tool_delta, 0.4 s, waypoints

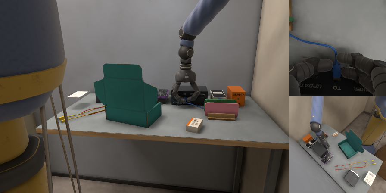R 204 363 1006, -1 100 -1, -99 0 17, 11, tips 0 -21 159, 15 7 161, -15 18 160. Base. Camera 400, -1 31 95, 100 5 0

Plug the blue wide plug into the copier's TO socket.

R500500500500500500489t500512495i500492495m500492497 B500500500
